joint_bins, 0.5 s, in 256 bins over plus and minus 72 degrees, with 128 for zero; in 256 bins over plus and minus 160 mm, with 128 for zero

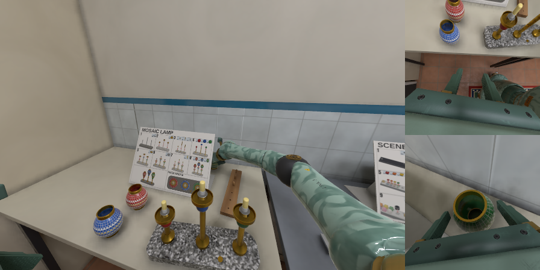R joints 93 52 -89 53 83 -42 -147, 748 -533 46, 70 -16 -70, -22 -98 1, 107. L joints 88 43 -55 123 119 -105 -134, 484 97 180, 23 -45 -86, -89 -46 0, 45. Torso joints 207. Base. Head -36 20. Camera 202 -55 480, 76 -55 -34, -59 -81 0

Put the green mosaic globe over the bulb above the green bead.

128 127 128 127 129 128 127 109 128 128 128 128 128 128 128 104 128 128 128 128 128 128
